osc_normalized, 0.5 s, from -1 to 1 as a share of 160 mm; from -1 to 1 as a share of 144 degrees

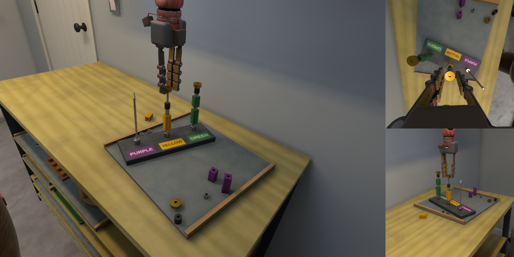R 641 -163 221, 0 -1 -100, -100 8 0, 33. Base. Camera 107 -547 496, 74 40 -54, 51 -85 8

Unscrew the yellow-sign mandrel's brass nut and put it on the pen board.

[0.000, -0.004, 0.003, 0.000, 0.000, 0.416, 0.50, 0.000, 0.000, 0.000]
